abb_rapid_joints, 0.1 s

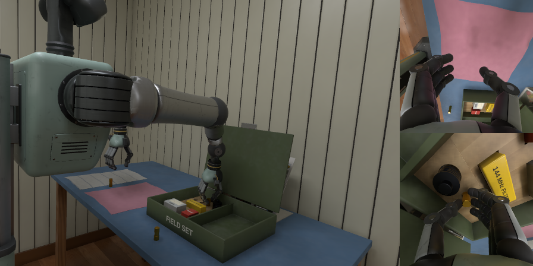R joints 89 1 -114 50 -61 17 -6, 664 -5 856, 6 15 -99, -87 50 3, 14, tips 0 -16 145, 23 12 146, 0 15 148, -23 13 146. L joints 120 68 -124 126 -79 5 -35, 412 350 961, 1 -1 -100, 100 1 1, 50, tips 0 35 145, 23 -33 147, 0 -33 147, -23 -33 146. Torso joints 748. Base. Camera -158 -752 1266, 70 71 -11, 72 -70 7
T_ROB_R: MoveAbsJ [89.2,1.0,-114.1,49.9,-61.3,17.0,-5.7], vmax, fine, tool0;
T_ROB_R: g_MoveTo 13.6;
T_ROB_R: Set_thumb [0.0,-16.0,145.4];
T_ROB_R: Set_index [23.0,11.7,146.1];
T_ROB_R: Set_middle [0.0,15.4,147.7];
T_ROB_R: Set_ring [-23.0,13.2,146.4];
T_ROB_L: MoveAbsJ [119.9,68.4,-123.9,125.6,-78.5,4.9,-34.8], vmax, fine, tool0;
T_ROB_L: g_MoveTo 50.3;
T_ROB_L: Set_thumb [0.0,35.2,145.0];
T_ROB_L: Set_index [23.0,-33.4,146.8];
T_ROB_L: Set_middle [0.0,-32.8,146.7];
T_ROB_L: Set_ring [-23.0,-33.1,146.4];
Set_torso [748.3];
Set_base [0.0,0.0,0.0];

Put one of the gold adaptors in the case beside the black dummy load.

T_ROB_R: MoveAbsJ [88.7,0.6,-114.3,49.1,-61.0,17.1,-5.9], vmax, fine, tool0;
T_ROB_R: g_MoveTo 0.0;
T_ROB_R: Set_thumb [0.0,-13.5,144.7];
T_ROB_R: Set_index [23.0,12.1,146.2];
T_ROB_R: Set_middle [0.0,10.9,146.5];
T_ROB_R: Set_ring [-23.0,13.4,146.7];
T_ROB_L: g_MoveTo 50.1;
T_ROB_L: Set_thumb [0.0,34.7,144.9];
T_ROB_L: Set_index [23.0,-33.5,146.9];
T_ROB_L: Set_middle [0.0,-33.2,146.1];
T_ROB_L: Set_ring [-23.0,-32.8,146.4];
